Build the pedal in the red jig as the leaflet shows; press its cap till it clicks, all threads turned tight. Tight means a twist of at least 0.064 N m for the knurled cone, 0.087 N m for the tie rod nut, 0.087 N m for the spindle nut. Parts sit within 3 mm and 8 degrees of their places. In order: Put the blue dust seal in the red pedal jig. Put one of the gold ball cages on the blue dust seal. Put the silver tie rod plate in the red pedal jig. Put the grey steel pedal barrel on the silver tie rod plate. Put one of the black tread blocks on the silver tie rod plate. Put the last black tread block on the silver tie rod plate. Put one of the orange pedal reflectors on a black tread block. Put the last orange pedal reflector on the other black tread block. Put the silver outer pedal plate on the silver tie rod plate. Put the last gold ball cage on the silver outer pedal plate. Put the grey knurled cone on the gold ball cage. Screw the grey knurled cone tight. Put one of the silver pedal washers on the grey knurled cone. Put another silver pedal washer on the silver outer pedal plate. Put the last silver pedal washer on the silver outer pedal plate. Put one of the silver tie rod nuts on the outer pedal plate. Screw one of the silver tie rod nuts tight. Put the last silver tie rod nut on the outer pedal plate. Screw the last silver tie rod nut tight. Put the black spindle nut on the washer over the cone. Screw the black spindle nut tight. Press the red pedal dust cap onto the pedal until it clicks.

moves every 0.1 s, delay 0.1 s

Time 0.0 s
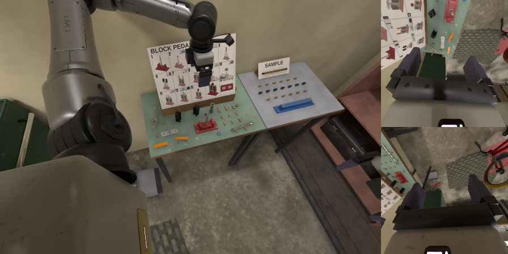C562 R592601263500600500524500403094e575558183 L507613363500600500524500403094e428548369 E576561

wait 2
L501501500
L502502499499501499500
L503504498498501498500e499510502
L504505497497501498500e499515503
L507506496496502498500e501516504
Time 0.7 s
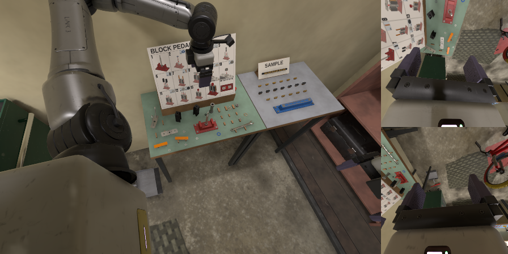C562 R592601263500600500524500403094e575558183 L508614363501600499523498403094e428550369 E576561

L509507495496503497500e503517504
L512508493496504497500e504522506
L514508491495505496500e506525506
L518508489495506496500e509524506
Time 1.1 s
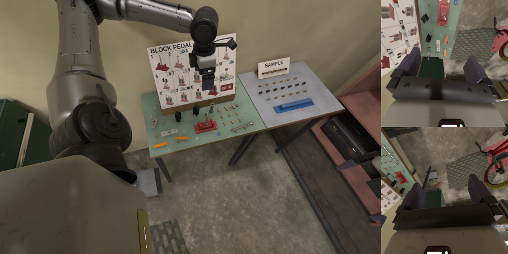C562 R592601263500600500524500403094e575558183 L512617361505600493519492402094e429558371 E576561

L520508487495507496500e513523506
L523506485496508496500e518522506
L526504484497509496500
L527502483497510496500
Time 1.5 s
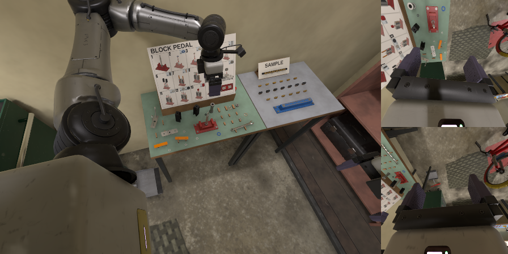C562 R592601263500600500524500403094e575558183 L520619355510598485509484402094e435567373 E576561

Re499500500 L528500481498510496500e527514504
L529497480499511496500e530510504
Re500499501 L531494480501512495500e532505503
L529493480501513496500e534503502
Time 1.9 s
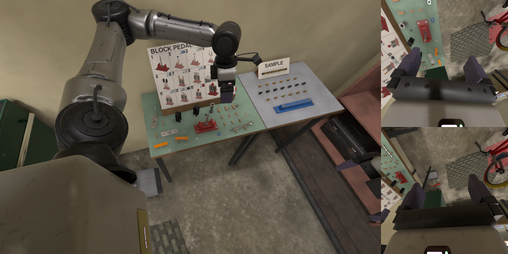C562 R592601263500600500524500403094e575559183 L531620348513597480493481402094e446575375 E576561

L527489481502512497500e533499501
L526488483504511497500e532495500
L524488485505511497500e530491499
Re500500500 L521487486505510498500e527488498
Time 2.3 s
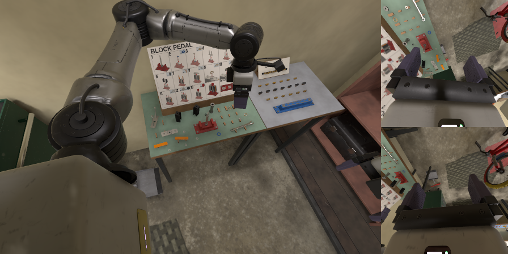C562 R592601263500600500524500403094e575558183 L543616340514597482475485404094e460574376 E576561

Re500501500 L518487488505509498500e524486497
L516487490505508498500e520487497
L514488491505507498500e517487497
L512489493505506499500e515488497
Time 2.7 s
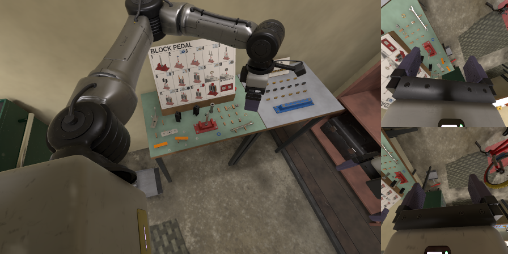C562 R592601263500600500524500403094e575558183 L551610334515598487462493408094e470569374 E576561

L509491495504504499500e512489497
L506493497503503499500e507491498
L504496498
L502498499501501500500
